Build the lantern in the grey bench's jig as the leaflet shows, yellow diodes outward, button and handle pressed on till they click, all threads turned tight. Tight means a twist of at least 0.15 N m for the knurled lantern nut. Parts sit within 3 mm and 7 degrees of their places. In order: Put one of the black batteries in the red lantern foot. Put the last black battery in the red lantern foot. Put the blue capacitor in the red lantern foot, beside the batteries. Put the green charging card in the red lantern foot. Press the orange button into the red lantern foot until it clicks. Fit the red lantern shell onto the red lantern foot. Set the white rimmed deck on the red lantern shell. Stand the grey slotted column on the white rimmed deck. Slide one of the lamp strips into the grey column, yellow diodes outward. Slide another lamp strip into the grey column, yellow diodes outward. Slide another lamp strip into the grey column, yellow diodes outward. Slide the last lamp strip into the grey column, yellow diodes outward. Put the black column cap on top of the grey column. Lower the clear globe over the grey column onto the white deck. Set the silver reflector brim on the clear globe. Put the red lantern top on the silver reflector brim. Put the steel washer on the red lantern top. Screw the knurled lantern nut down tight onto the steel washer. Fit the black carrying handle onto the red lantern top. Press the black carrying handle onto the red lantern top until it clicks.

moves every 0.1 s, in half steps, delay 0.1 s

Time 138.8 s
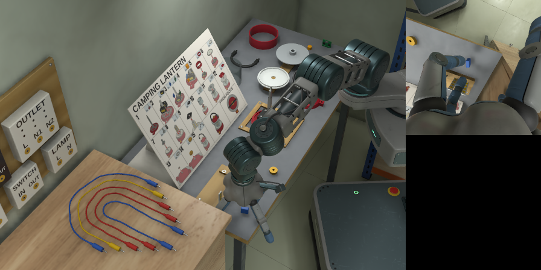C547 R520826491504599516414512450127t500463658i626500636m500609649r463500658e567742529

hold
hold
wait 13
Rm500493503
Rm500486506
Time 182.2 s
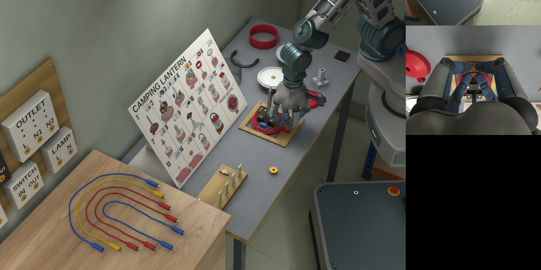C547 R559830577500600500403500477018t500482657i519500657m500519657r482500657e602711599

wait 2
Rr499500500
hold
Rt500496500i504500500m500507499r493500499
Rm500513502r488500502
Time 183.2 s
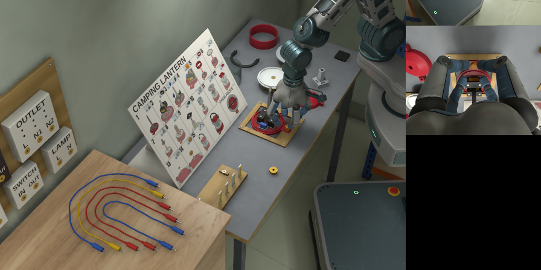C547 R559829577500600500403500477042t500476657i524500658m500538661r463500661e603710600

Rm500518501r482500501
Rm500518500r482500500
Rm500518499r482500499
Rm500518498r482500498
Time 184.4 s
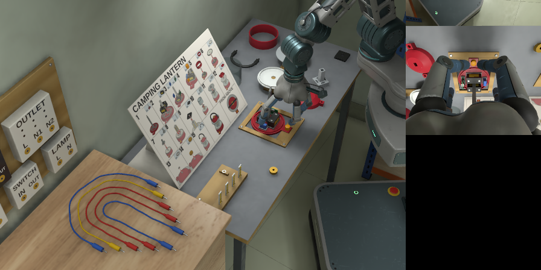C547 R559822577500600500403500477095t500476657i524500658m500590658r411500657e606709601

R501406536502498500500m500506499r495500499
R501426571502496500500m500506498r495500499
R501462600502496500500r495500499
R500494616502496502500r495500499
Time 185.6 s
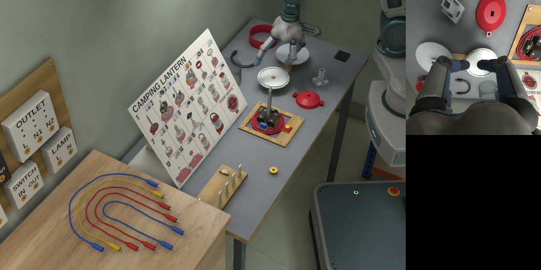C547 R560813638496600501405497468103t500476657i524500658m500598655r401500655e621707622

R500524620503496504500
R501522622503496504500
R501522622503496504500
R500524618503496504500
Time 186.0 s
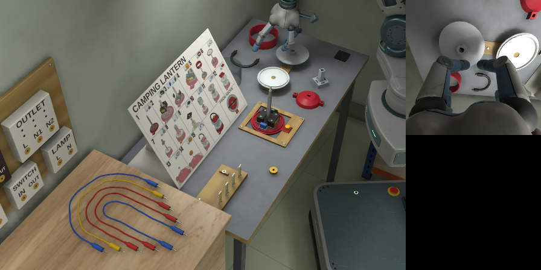C547 R560818663494600502407496465103t500476657i524500658m500598655r401500655e617712632

R499522612503496504500
R499520602
R500514573
R500508545502500502500
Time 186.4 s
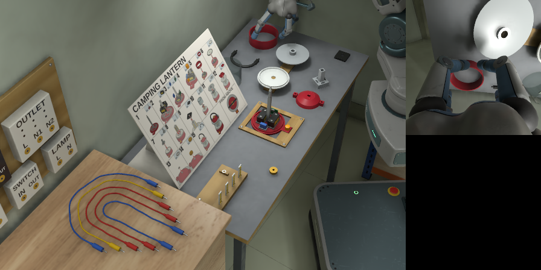C547 R560822686493600503408494462103t500476657i524500658m500598655r401500655e613719644

R497502519
hold
hold
hold
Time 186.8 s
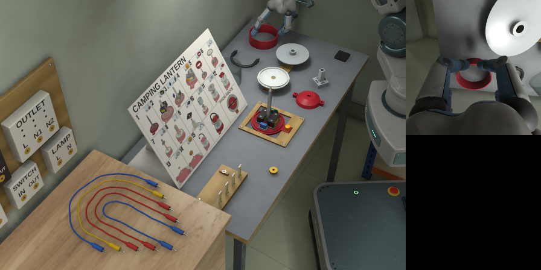C547 R560823690492600503408494462103t500476657i524500658m500598655r401500655e612721647

R500500500
hold
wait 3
R500514500500496500500e503510506
R500528502500492500500
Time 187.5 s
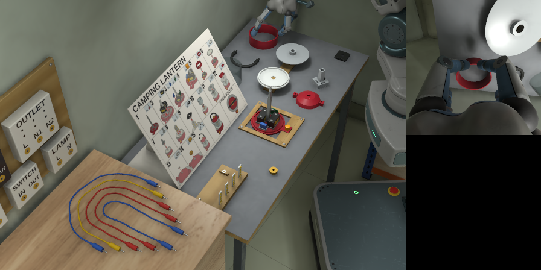C547 R560823690492600504408494462103t500476657i524500658m500598655r401500655e612721647

R500540502500492500500
R498544502500494500500
R498536500500496500500
R500522500
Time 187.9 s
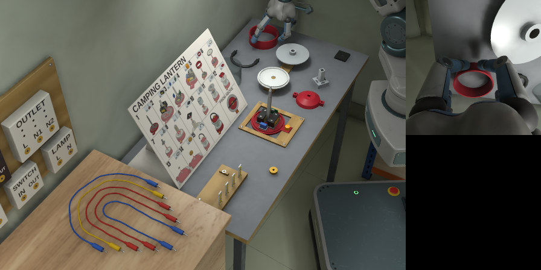C547 R560832690492600503410494457103t500476657i524500658m500598655r401500655e610725650

R500510500
hold
R500500500
hold
hold
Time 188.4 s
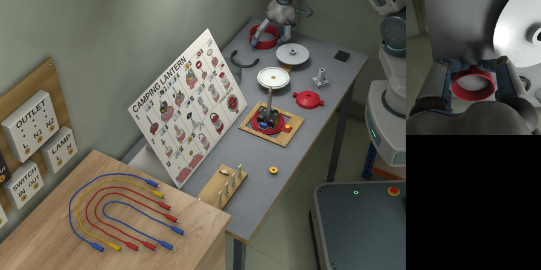C547 R560834690492600503410494457103t500476657i524500658m500598655r401500655e609726651

Rt500512501i493500501m500497501r502500500
hold
Rt500510500i493500500m500497500r502500500
Rt500504499i492500499m500497500r504500500
Ri493500499m500497500r505500501
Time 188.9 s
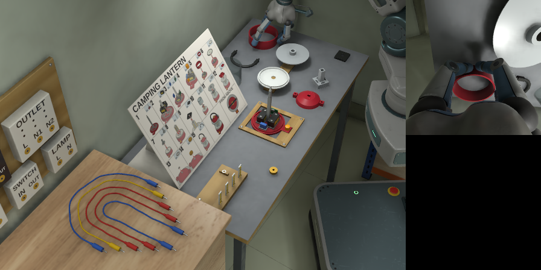C547 R560834690492600503410494457090t500487658i518500658m500596656r403500655e610726651

Rm500495501r506500501
Rm500494501r507500501
Rm500494501r507500501
Rm500494501r507500501
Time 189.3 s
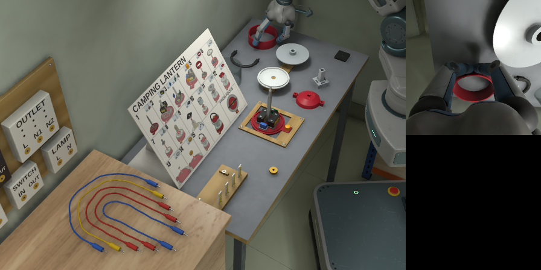C547 R560834690492600503410494457084t500488658i513500658m500591656r410500656e610726651

Rm500492502r509500502
Rt500501500m500490502r511500502
Rt500502500i497500499m500489502r513500503
Rm500487503r516500504
Rt500503499i495500498m500485503r518500504
Ri494500497m500482504
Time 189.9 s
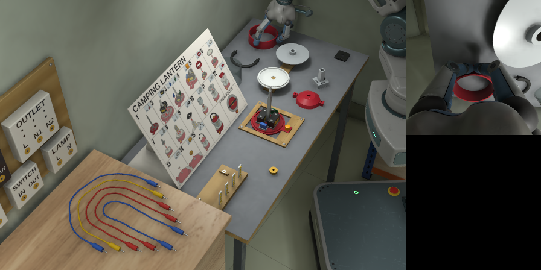C547 R560834690492600503410494457081t500488658i513500658m500588656r414500657e610726651

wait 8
Rt500500499i499500499m500492502r506500501
Ri498500499m500488503r509500502
Rt500501498i497500498m500485503r512500502
Rt500502498i496500498m500483504r515500503
Rt500503498i495500498m500482504r518500504
Rt500504499i494500498
hold
hold
hold
hold
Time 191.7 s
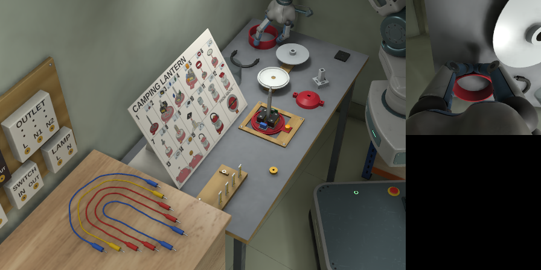C547 R560834690492600503410494457081t500488658i513500658m500588656r413500656e610726651

hold
hold
Rt500501500i499500499m500493502r506500502
Ri498500498m500489502r509500502
Rm500485503r513500503
Rt500502499i497500497m500483504r516500503
Rt500503499i495500497m500482504r518500504
Rt500503498i494500497
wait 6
R500482498
R500464492
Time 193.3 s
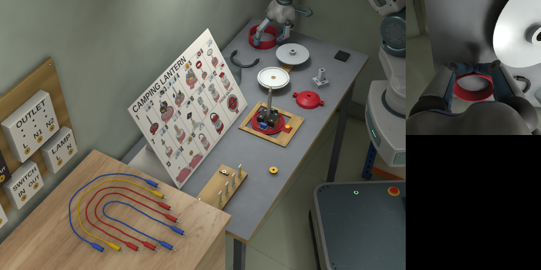C547 R560834690492600503410494457080t500488657i512500657m500587656r414500657e610726651

R500444467
R498434437500498500500
R497436409
R498446391
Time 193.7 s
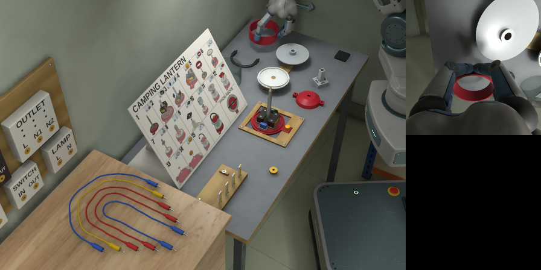C547 R560822681492600504410494456080t500488657i512500657m500587656r414500657e613719644

R496454383
R496456381498498500500
R496456381
R498458380498496498500
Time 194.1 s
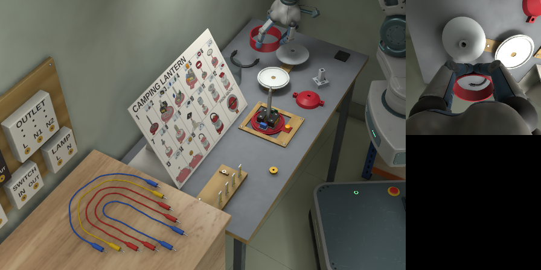C547 R559812657491600504411494456080t500488657i512500657m500587656r414500657e620710630

R498458380
R496458381
R496458381498498498500
R496458381
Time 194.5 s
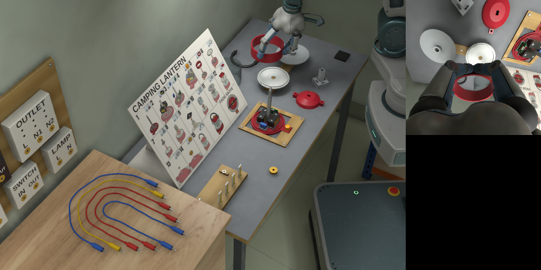C547 R558803632491600503411494454080t500488657i512500657m500587656r414500657e627705620

R498458380500498500500
R498458380500498500500
R496458381498498498500
R493462379498498498500
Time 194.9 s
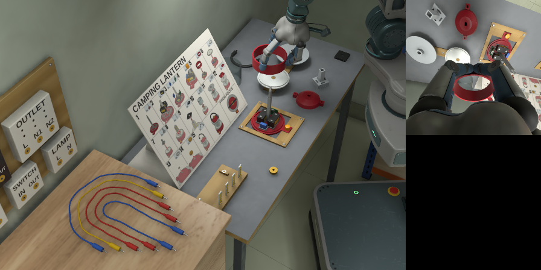C547 R558794608491600504412494453080t500488657i512500657m500587656r414500657e631704615

R495476379
R497496387
R498532425498498500500
R498566466
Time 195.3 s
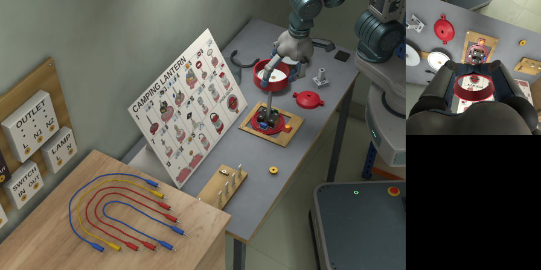C547 R557791584491600503412494453080t500488657i512500657m500587656r414500657e626704612

R501584494
R500586502e465510486
R500586502e463512485
R501584504e458514482
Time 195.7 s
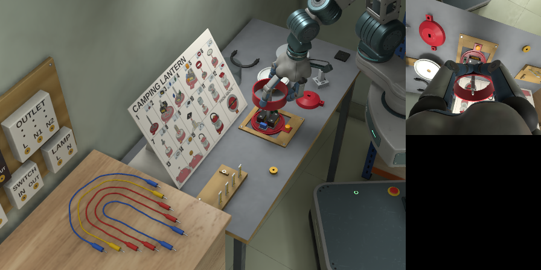C547 R557808582492600503412494452080t500488657i512500657m500587656r414500657e619705608

R498584502e455516478
R500582500e453520478
R502564502e462518483
R500542502e473514489
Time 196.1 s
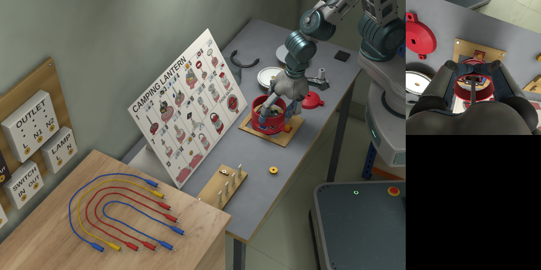C547 R557825582492600503412494452080t500488657i512500657m500587656r414500657e609708603

R500522502e487508494
Re496502499
hold
hold
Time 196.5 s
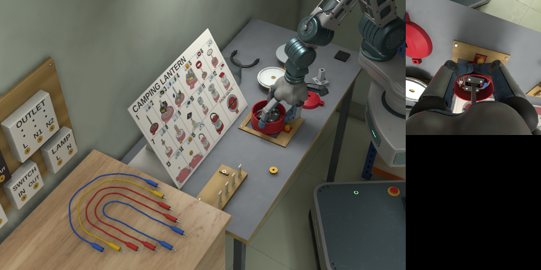C547 R557829582491600502412494452080t500488657i512500657m500587656r414500657e605710601

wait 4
R500502498502500500500
R500506498504500499500
R500508498
R500508500
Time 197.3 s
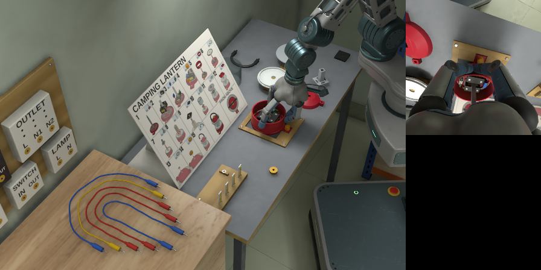C547 R557830582492600504412494452080t500488657i512500657m500587656r414500657e605710600

R500508500
R500506500
R500504500
R500504500
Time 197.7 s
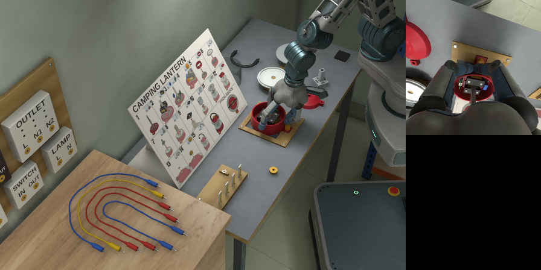C547 R557832582492600504412495452080t500488657i512500657m500587656r414500657e603711599

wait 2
Rt500501500i499500501m500493502r506500501
Rt500501501i498500501m500489503r509500502
Ri497500501m500485504r512500503
Rt500502500m500482504r515500503
Rt500503499i496500499r517500504
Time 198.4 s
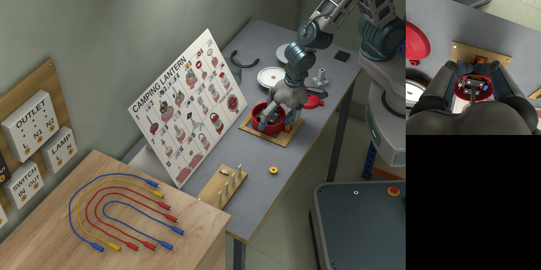C547 R557832582492600504412494452081t500488659i512500659m500587656r413500656e603711599

Rt500503498i495500498m500482504r518500504
hold
Rt500490498i507500500m500498502r502500502
Rm500494504r506500504
Rt500490498i507500500
Rt500490501i507500500m500494504r506500504
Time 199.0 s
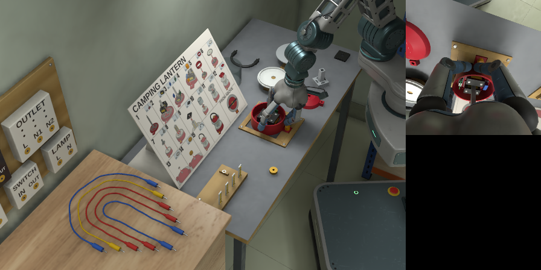C547 R557832582491600504412494452090t500480657i515500658m500589657r412500658e603711599

Rt500495502i508500500m500495503r504500503
Rt500498502i510500501m500498502r500500501
hold
hold
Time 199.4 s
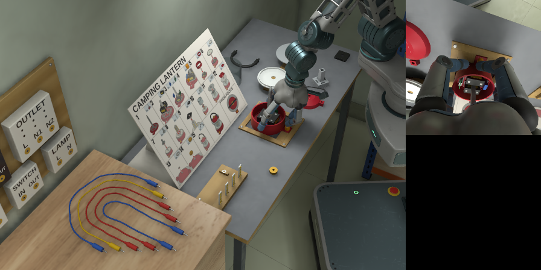C547 R557832582491599504412494452097t500474658i521500657m500590659r411500659e604710599

Rt500501500i495500501m500508496r492500496
Ri493500500m500508495r491500495
Ri493500500
Ri493500500m500503498
Ri496500501m500500501r501500501
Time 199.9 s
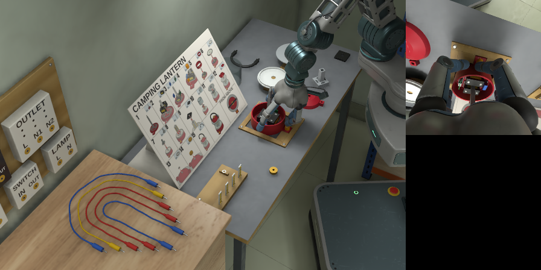C547 R557832582492600504412494452102t500475658i516500657m500596655r403500655e603711599

R500498502i503500503m500498502r503500502
R500484500i510500504
R500470500i512500503
R500466500t500501500i508500500
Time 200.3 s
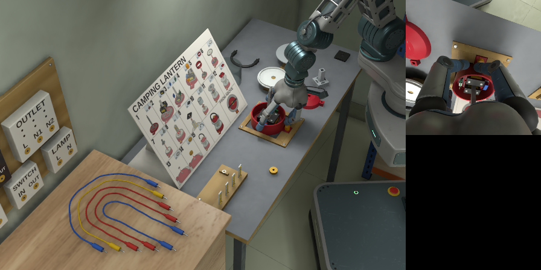C547 R557831582492600504412495452102t500475658i516500660m500596656r405500656e604710600

R502472500t500502500i504500499
R500484500i500500498
Ri498500498r500500501
Ri498500498
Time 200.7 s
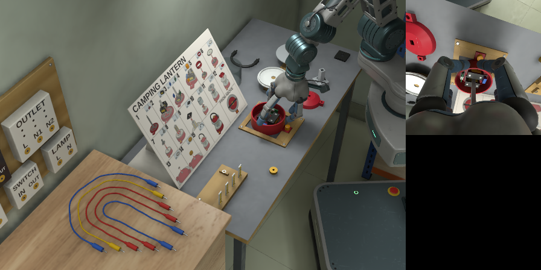C547 R557825582492600504412494452100t500477658i524500660m500595656r405500656e608708602

Rt500501499
hold
Rt500486499i507500499m500505498r495500497
Rt500477504i515500503
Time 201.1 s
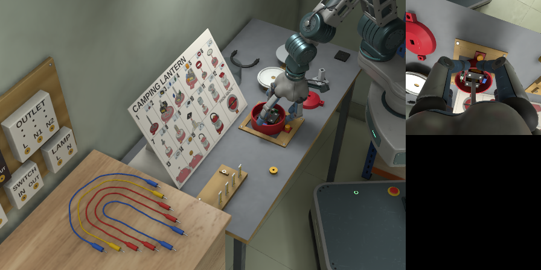C547 R557825582492600504412495452099t500478657i522500658m500595656r405500657e608708602

Rt500469506i517500505
Rt500468503i518500504r498500499
Rt500468500i518500503
Rt500468496i518500502
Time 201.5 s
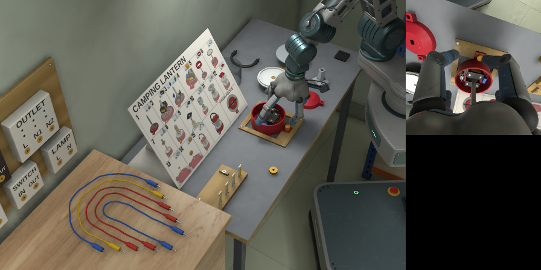C547 R557825582492600504412495452139t500441662i540500662m500600655r400500654e608708602

Rt500468493i518500501
Rt500470490i518500500
Rt500476491i518500499
Rt500483492i518500498
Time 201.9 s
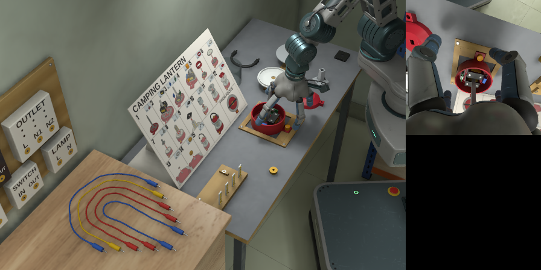C547 R557825582492600504412495452160t500402654i561500663m500600655r400500654e608708602

Ri518500497
Ri518500496
Ri518500495
R500498502i518500494
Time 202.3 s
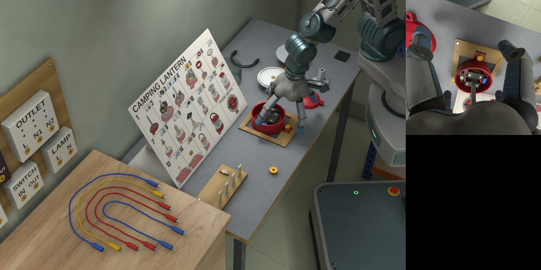C547 R557825582492600504412495452160t500390648i582500660m500600655r400500654e608708602

R495482507i518500493
R489466516500500498500i516500493
R475452541497500496500i513500494
R466450569497500496500i510500495
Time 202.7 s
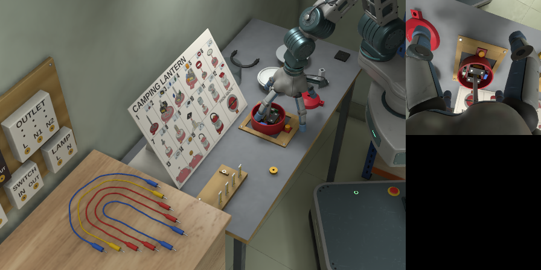C547 R556820584492600504412495452160t500389648i602500653m500600655r400500654e609708603

R479466595497502494500
R504490609499502494500
R533510610499502494500
R552522604499502494500
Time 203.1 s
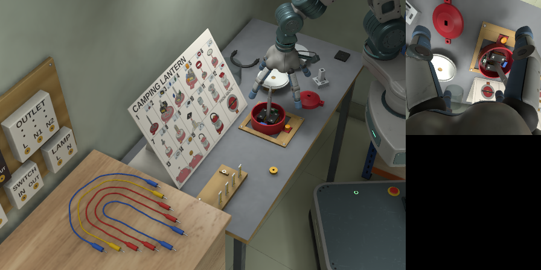C547 R554815604496600502412498452160t500389648i610500649m500600654r400500654e613707611

R557526595
R552526582499500496500
R540520560
R525512538500502498500e514506518
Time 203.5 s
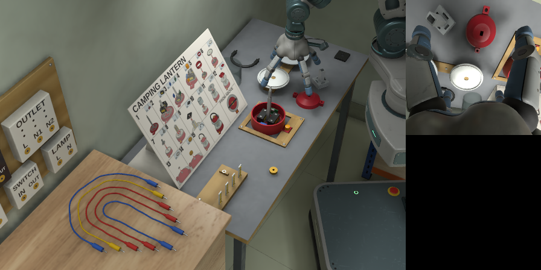C547 R565820623500600500412500453160t500389648i610500649m500600654r400500654e619707618

R511504516
hold
hold
hold
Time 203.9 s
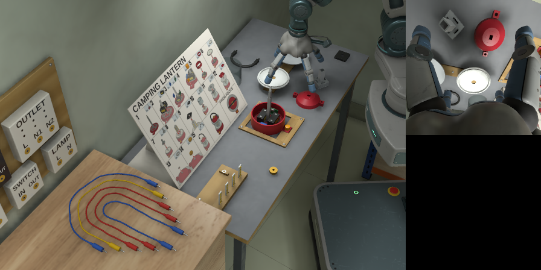C547 R567821626500600500411500453160t500389648i610500649m500600654r400500654e621708620

R500500500
hold
hold
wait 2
R500514502500496500500
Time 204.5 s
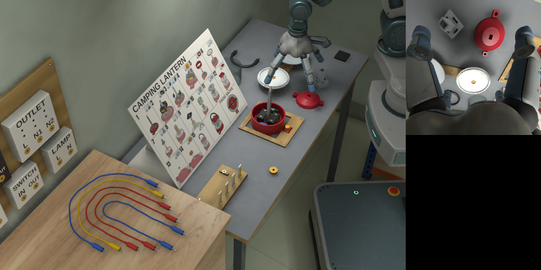C547 R567821626500600500411500454160t500389648i610500649m500600654r400500654e621708620

R501528504500492500500
R501540504500492500500
R500542502500494500500
R500536500
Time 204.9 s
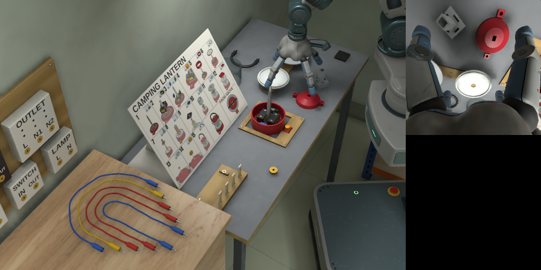C547 R567826627500600500413500450160t500389648i610500649m500600654r400500654e617709621

R500524500
hold
R500502500
hold
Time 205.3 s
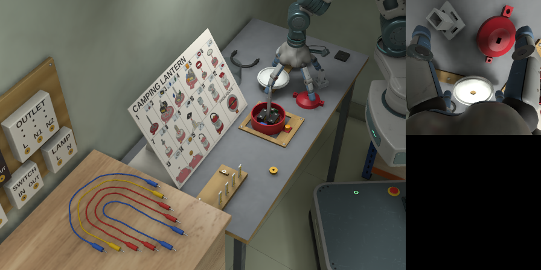C547 R567832627500600500414500449160t500389648i610500649m500600654r400500654e613711621

hold
R500500500m500496501r505500501
hold
Rm500496501r505500501
Rm500495501r507500502
Rm500495501r507500502
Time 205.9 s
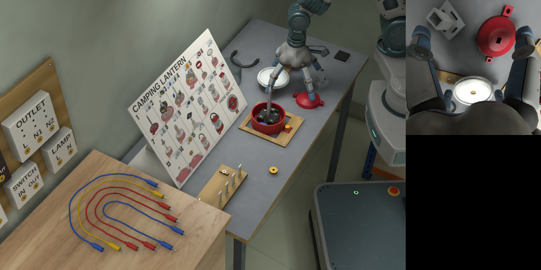C547 R567832627500600500414500449160t500389648i610500649m500596656r405500655e613711621

Rm500495501r507500502
Rm500494501r506500501
Rm500494501r506500501
Rm500493501r507500501
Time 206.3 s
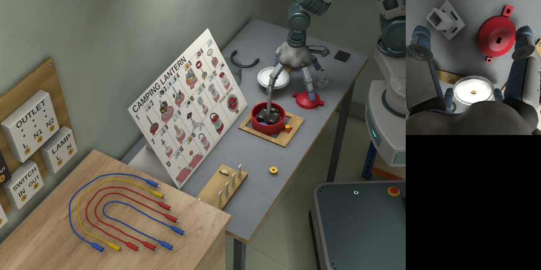C547 R567832627500600500414500449160t500389648i610500649m500591656r411500657e613711621

Rm500491502r508500501
Rm500489503r510500502
Rm500486503r512500502
Rm500483504r513500503
R500492500m500482504r514500504
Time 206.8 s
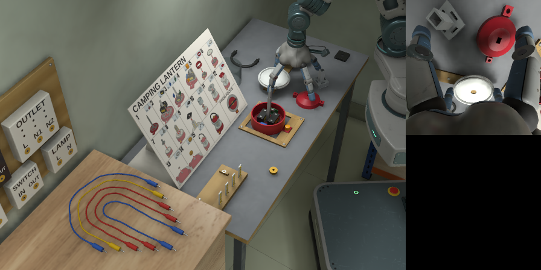C547 R567832627500600500414500449160t500389648i610500649m500588656r413500656e613711621

R500476500
R499454496
R497430486
R494414471
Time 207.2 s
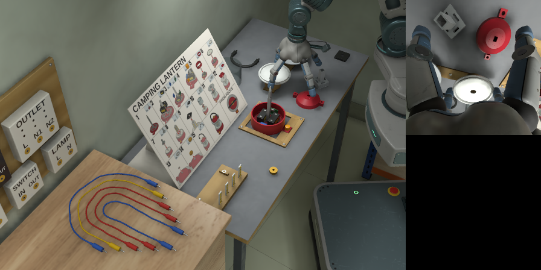C547 R567825627500600500414500449160t500389648i610500649m500587657r412500657e616709621

R491406453500502500500
R490408437
R487414423500502498500
R486424413500502498500
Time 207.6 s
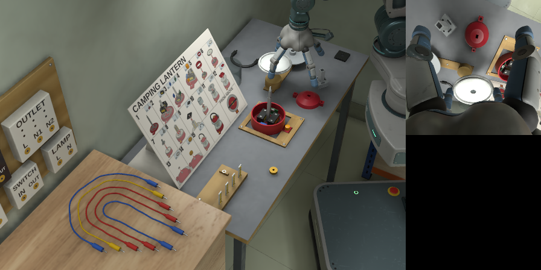C547 R565806616499600500413500450160t500389648i610500649m500587657r412500657e627705617

R482432406
R483446399498502498500
R482460394
R481486400
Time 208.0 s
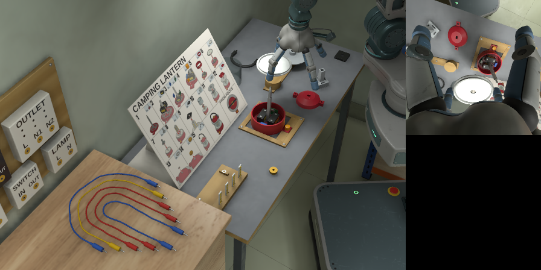C547 R562793596500600500412500452160t500389648i610500649m500587657r412500657e629704614

R484520417500502500500
R492540447
R498540476
R499526496
